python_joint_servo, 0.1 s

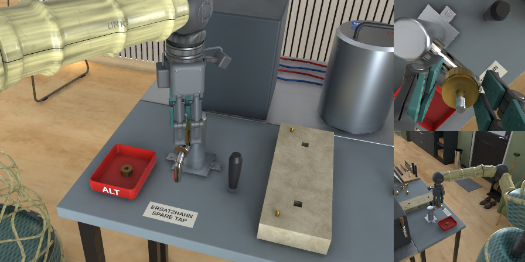R joints 118 33 72 102 -69 -83 -136, 723 -59 150, 1 0 -100, 35 -94 1, 49. Torso joints 433. Camera 858 -672 595, -15 80 -59, 98 20 3
arm.servo_j([2.052, 0.573, 1.261, 1.777, -1.200, -1.456, -2.380])
arm.gripper.move(0.049)
torso.move(0.433)

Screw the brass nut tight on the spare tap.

arm.servo_j([2.050, 0.574, 1.262, 1.776, -1.198, -1.457, -2.414])
